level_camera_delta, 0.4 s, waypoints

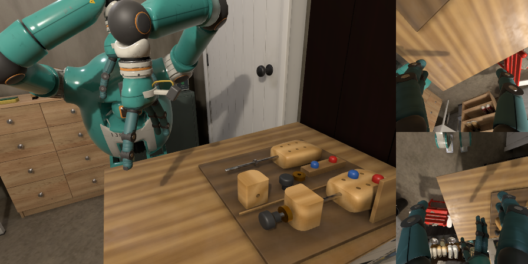R -195 100 611, 0 100 0, 97 0 23, 126, tips 0 -75 146, 12 74 147, -12 74 147. L -127 190 436, -6 100 7, -30 5 -95, 126, tips 0 75 145, 12 -74 147, -12 -74 147. Base. Camera 1160, -3 37 93, 100 8 0

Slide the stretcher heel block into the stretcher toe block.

R502502500501501498500 L515483488494493492500
